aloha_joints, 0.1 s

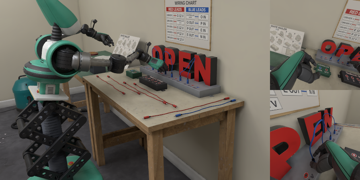R joints 87 5 -77 52 17 -77 138, 779 -57 86, 66 22 -72, 32 -95 1, 8, tips 15 30 124, 15 63 126, 6 43 71, -10 41 64, -22 39 57. L joints 99 93 -69 127 78 -52 86, 524 275 252, 34 -62 -71, -87 -49 0, 11, tips 15 -28 125, 15 -66 126, 7 -43 74, -10 -40 66, -21 -39 59. Torso joints 178. Base. Camera -256 -1699 578, 41 86 -31, 89 -45 -6
[1.720, 1.617, -1.213, 2.216, 1.358, -0.909, 1.502, 0.12, 0.015, -0.028, 0.125, 0.015, -0.066, 0.126, 0.007, -0.043, 0.074, -0.010, -0.040, 0.066, -0.021, -0.039, 0.059, 1.527, 0.089, -1.335, 0.912, 0.294, -1.345, 2.412, 0.09, 0.015, 0.030, 0.124, 0.015, 0.063, 0.126, 0.006, 0.043, 0.071, -0.010, 0.041, 0.064, -0.022, 0.039, 0.057, 0.178, 0.000, 0.000, 0.000]

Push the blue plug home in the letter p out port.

[1.720, 1.617, -1.213, 2.215, 1.358, -0.909, 1.502, 0.12, 0.015, -0.028, 0.125, 0.015, -0.066, 0.126, 0.006, -0.043, 0.074, -0.010, -0.040, 0.066, -0.021, -0.039, 0.059, 1.526, 0.089, -1.337, 0.913, 0.290, -1.344, 2.415, 0.08, 0.015, 0.032, 0.124, 0.015, 0.061, 0.126, 0.006, 0.043, 0.073, -0.010, 0.041, 0.065, -0.021, 0.039, 0.060, 0.178, 0.000, 0.000, 0.000]
